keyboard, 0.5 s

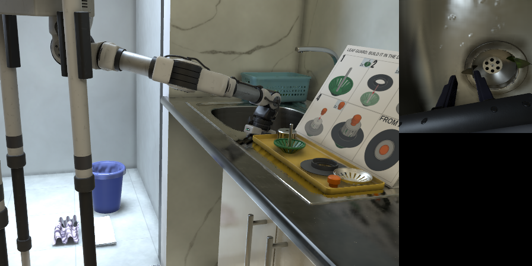R 205 496 1391, -21 97 -14, 83 26 50, 33. Base. Camera 1196, 1 28 96, 100 -4 0

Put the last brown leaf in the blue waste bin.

> f21
